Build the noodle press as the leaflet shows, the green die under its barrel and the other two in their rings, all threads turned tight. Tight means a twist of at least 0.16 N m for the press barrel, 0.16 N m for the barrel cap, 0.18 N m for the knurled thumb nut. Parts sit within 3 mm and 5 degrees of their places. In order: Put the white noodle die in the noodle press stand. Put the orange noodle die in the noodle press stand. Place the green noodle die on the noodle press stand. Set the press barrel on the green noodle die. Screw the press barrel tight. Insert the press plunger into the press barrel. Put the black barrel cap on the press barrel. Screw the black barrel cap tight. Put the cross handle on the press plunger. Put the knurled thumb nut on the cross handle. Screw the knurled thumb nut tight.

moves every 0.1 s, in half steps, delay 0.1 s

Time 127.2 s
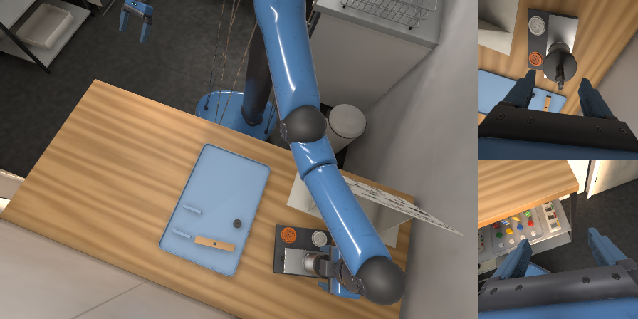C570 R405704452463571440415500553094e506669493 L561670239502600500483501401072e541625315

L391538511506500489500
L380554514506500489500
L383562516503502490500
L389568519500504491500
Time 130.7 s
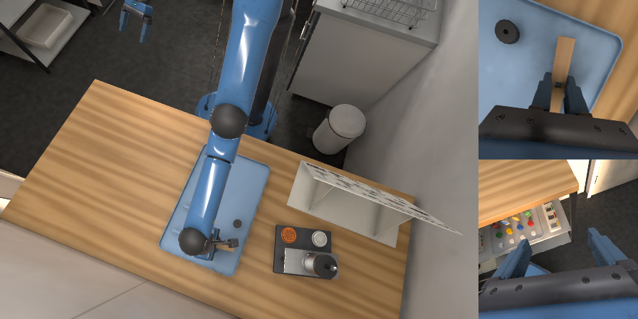C570 R404704452463571440415501553094e506669493 L493723252520598495477500403024e503645329

L520422488500498500500
L535398475
L551394466498498499500
L562400458499496497500
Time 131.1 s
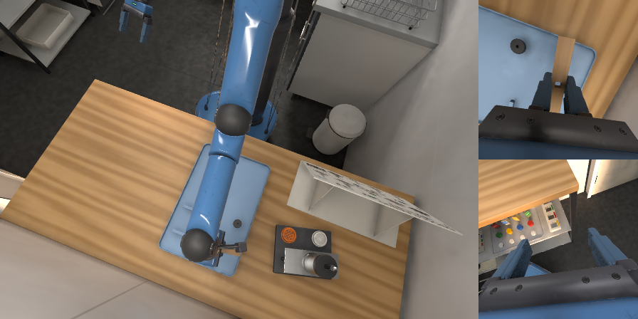C570 R404704452463571440415501553094e506669493 L500703247520598494478499402024e507645328

L572406452499494497500
L578410450497494496500
L581414452497494496500
L582414455497494496500
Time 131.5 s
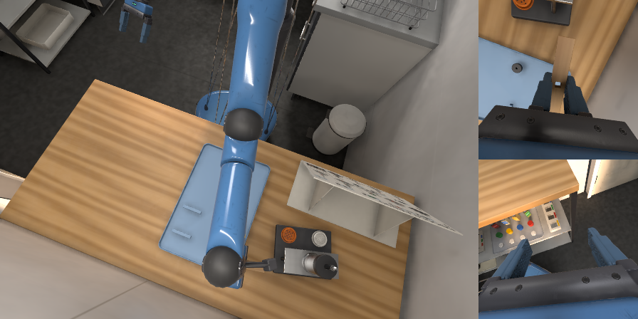C570 R404704452463571440415501553094e506669493 L517683237523597494483498402024e513636319

L583412457495492497500
L585412463495488497500
L588414469495484497500
L592418475496480498500
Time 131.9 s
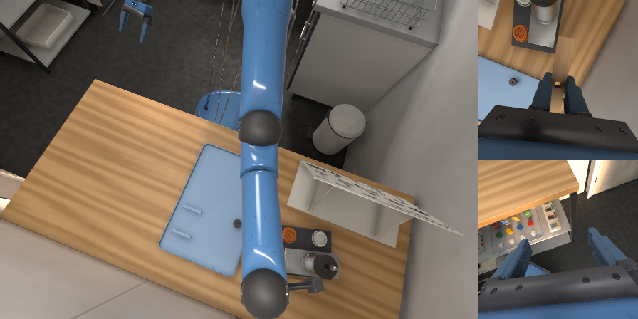C570 R404704452463571440415501553094e506669493 L536664228525597493492495400024e521623311

L599430488499472502500
L603448501502462505500
L593480516505462507500
L575504525507468508500
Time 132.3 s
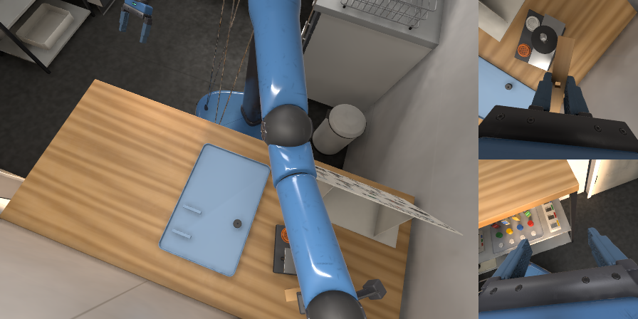C570 R404704452463571440415501553094e506669493 L557653228523597500517496402024e533609306

L548514525504482505500
L523512516502494501500
L507508508
hold
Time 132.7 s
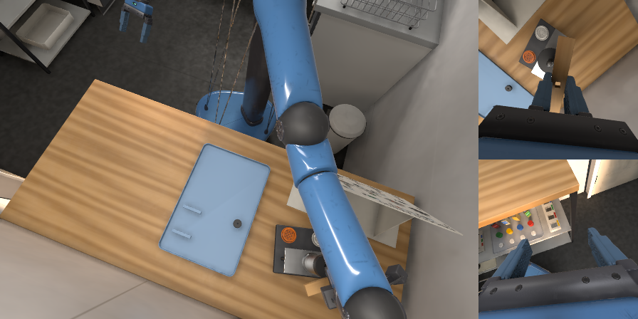C570 R404704452463571440415500553094e506669493 L565656232520598505526499403024e538610307

L499500502
hold
hold
hold
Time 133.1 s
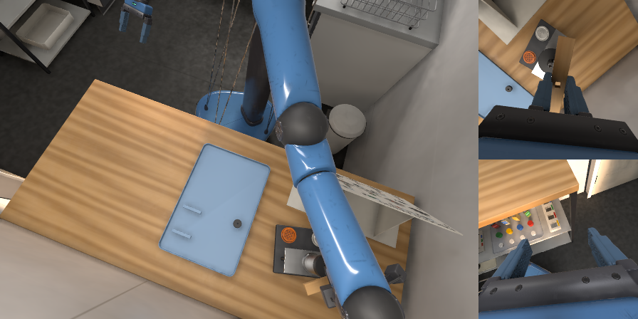C570 R404704452463571440415501553094e506669493 L564656232520598505525499403024e538610307

hold
L507500508500498500500
L513500518
L519502524
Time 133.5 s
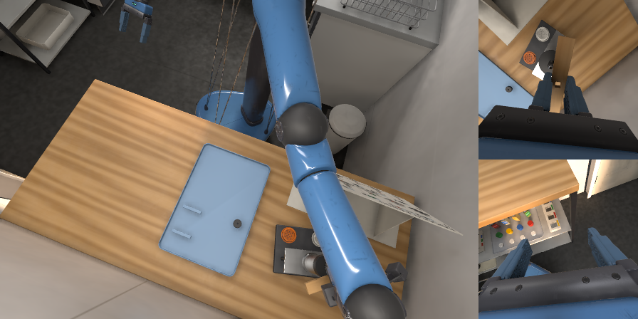C570 R404704452463571440415501553094e506669493 L566656234520598505526499404024e539613309

L519504524
L514504516
L506506510503500499500
L502512505
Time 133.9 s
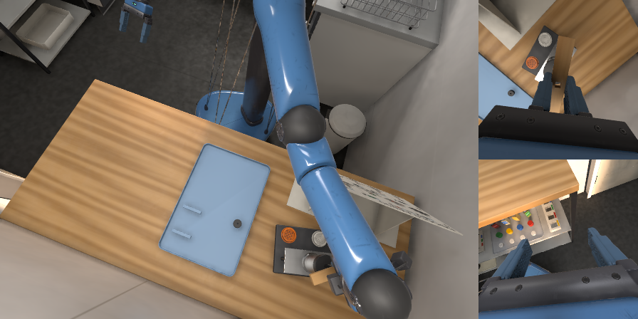C570 R404704452463571440415500553094e506669493 L569657238520598505526500404024e540618311

L499516502
L500516500
L500514500
L502514501
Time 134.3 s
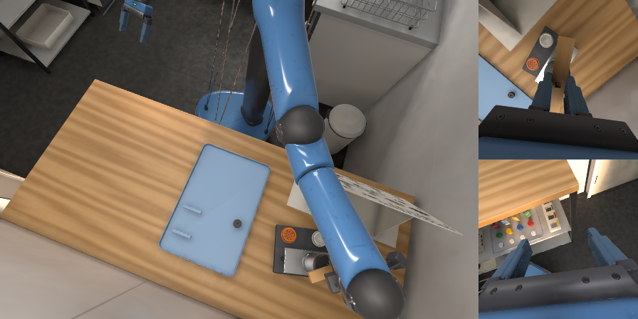C570 R404704452463571440415501553094e506669493 L569661238521598506526500404024e540619311

L500512500
L500512500
L500510500
hold
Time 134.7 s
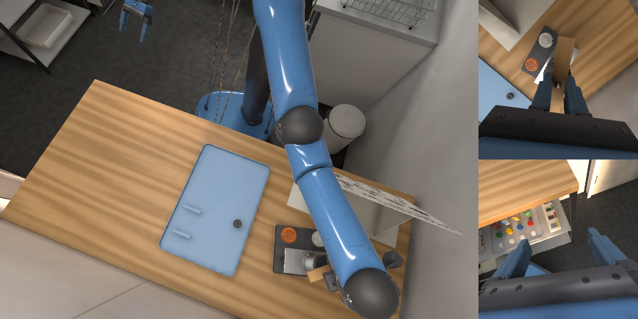C570 R404704452463571440415501553094e506669493 L569664238521598506526500404024e540620311

hold
hold
L500500500500512500500
L500500500500524500500
L500500500500532500500
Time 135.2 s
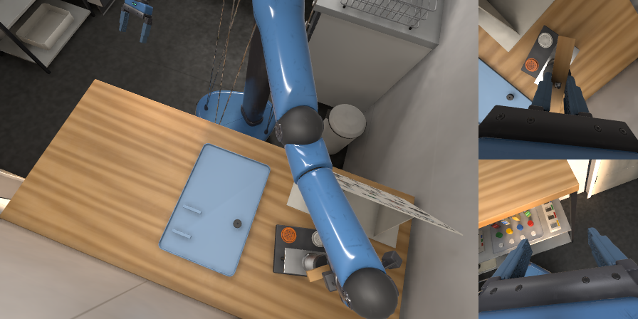C570 R404704452463571440415501553094e506669493 L569664238521598504520500402024e540622312

L501500498500538500500
L501500498500540500500
L500500500500538500500
L500500500499532502500
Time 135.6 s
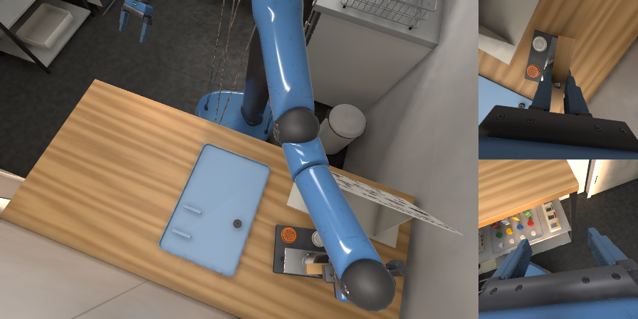C570 R404704452463571440415501553094e506669493 L569664237521598498492500400024e539626315

L500500500500524500500
L500500500500508500500
L500500500500492500500
L500500500500486500500
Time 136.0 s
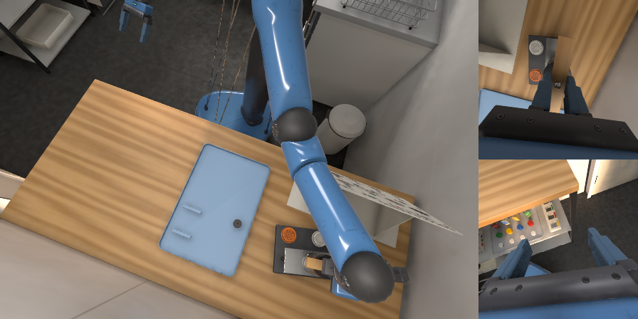C570 R404704452463571440415501553094e506669493 L569664237520598495479500402024e540627315

L500498500500486500500
hold
hold
hold
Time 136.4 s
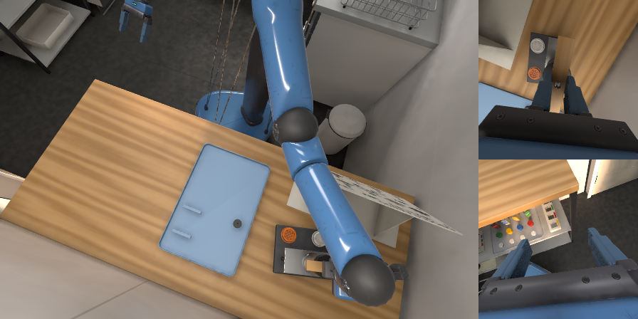C570 R404704452463571440415501553094e506669493 L569664237521598497487500401024e540626315

L500500500500500500513
hold
hold
hold
hold
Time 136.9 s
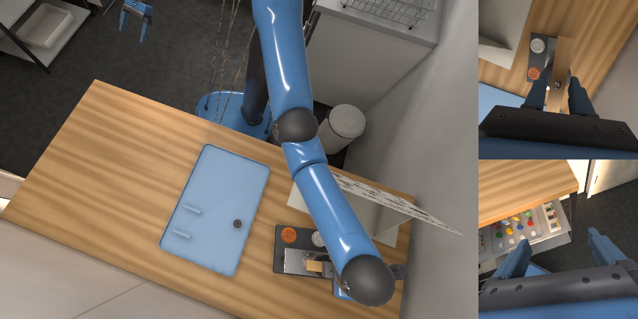C570 R404704452463571440415501553094e506669493 L569664237521598497487500401037e540626315

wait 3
L496480500500498500500
L484460496497494501515
L450444488492476503500
L418442480484458505500
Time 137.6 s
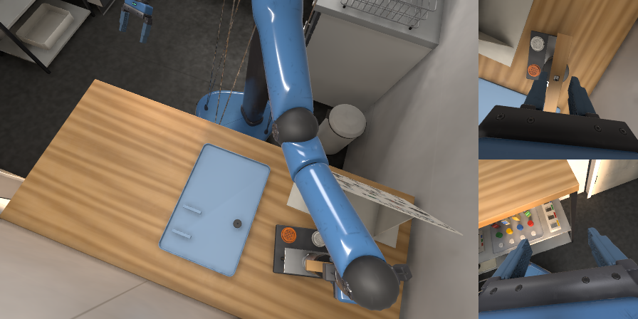C570 R405704452463571440415500553094e506669493 L564657236520598496496497400037e537624313

L398474479480442508500
L393520485479432510500
L397552499481428510500
L409570516486426513500
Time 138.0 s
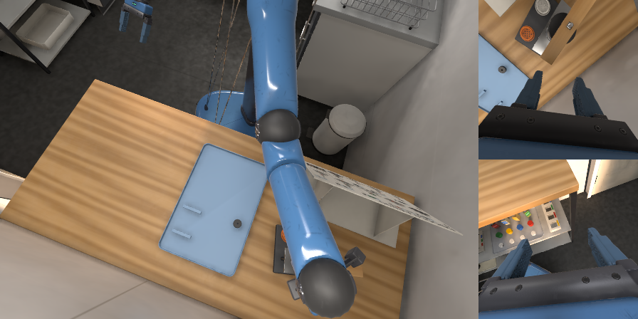C570 R404704452463571440415501553094e506669493 L541658233518598490544483412052e527628314

L422582534490426515500
L432586548493426514500
L442590560494426515500
L448590565497428514500
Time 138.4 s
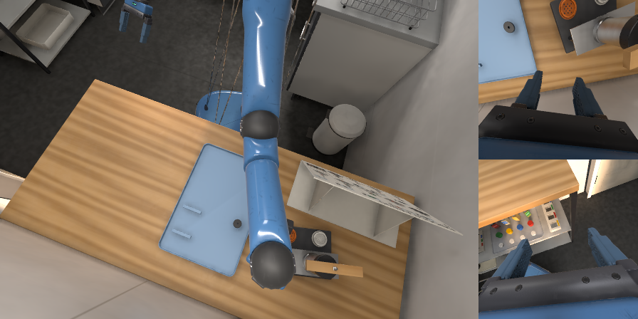C570 R404704452463571440415500553094e506669493 L526677243512599492586486451052e520642324

L453592573500428513500
L457594575502428514500
L462596573502428514500
L469596569503432513500
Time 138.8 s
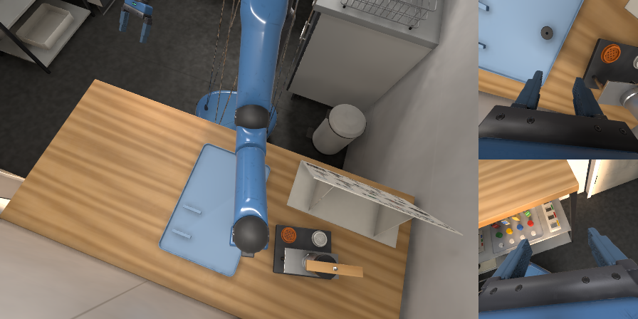C570 R404704452463571440415501553094e506669493 L516698259505600497600495503052e518656339

L474590559504446509500
L482580543503462506500
L490558524503478504500
L495536509
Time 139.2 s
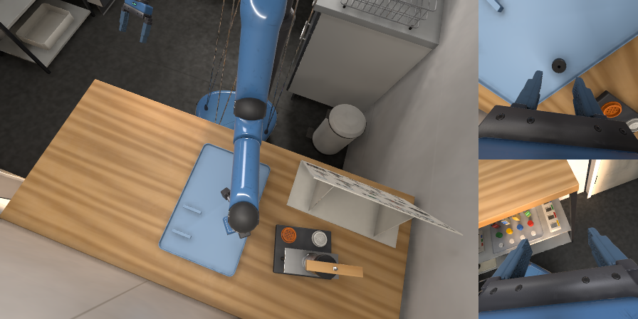C570 R404704452463571440415501553094e506669493 L512716269500600500594500534052e518662348

L498516504500498500500
hold
hold
hold
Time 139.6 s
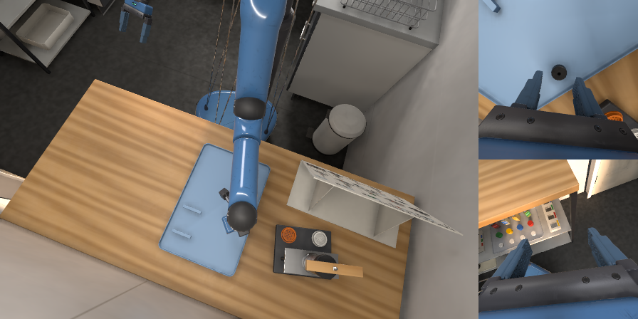C570 R404704452463571440415501553094e506669493 L511718269500600500594500535052e518662349

hold
L501510498
L503522499499500502500
L502530501
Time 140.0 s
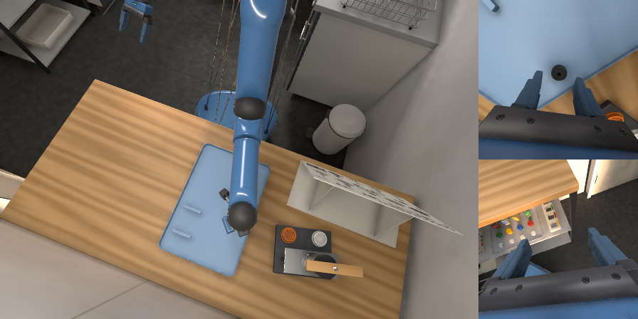C570 R404704452463571440415501553094e506669493 L512720269500600500594500535052e518662349

L502534501
L502532501500502500500
L500526500500502500460
L500516500500500500460
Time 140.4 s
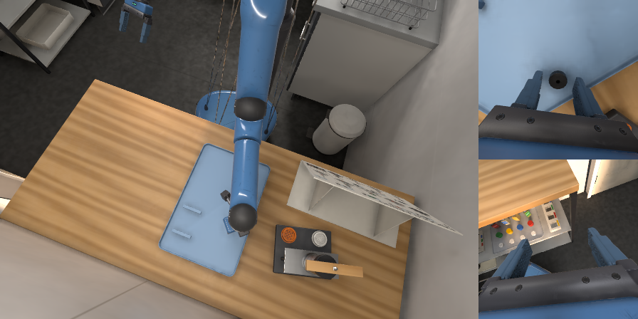C570 R404704452463571440415501553094e506669493 L512727269500600500594500534052e518662348

L500508500500500500460
L500504500500500500460
L500502500500500500465
hold
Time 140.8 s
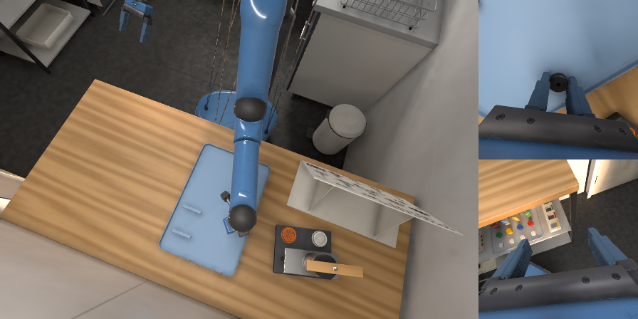C570 R404704452463571440415501553094e506669493 L512728269500600500594500534029e518662348

hold
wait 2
L499488502
L499476502
L493460501497502501500
